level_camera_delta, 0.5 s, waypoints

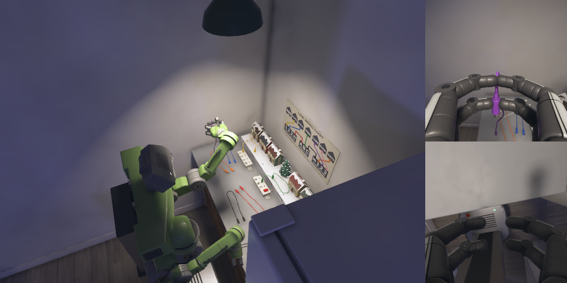R 24 1483 582, 0 100 0, 18 0 -98, 25, tips 18 -21 131, 18 20 130, -18 21 130, -18 -21 130. L -71 1050 1168, -35 34 87, 93 0 38, 0, tips 18 6 132, 18 -6 131, -18 -11 130, -18 11 130. Base. Camera 1532, -5 71 70, 100 7 0

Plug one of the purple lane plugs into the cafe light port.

R500500500500500500501i500500500m500500500r500500500 L596502347495556499500t501479482i500529475m500528479r500472479 B500500500
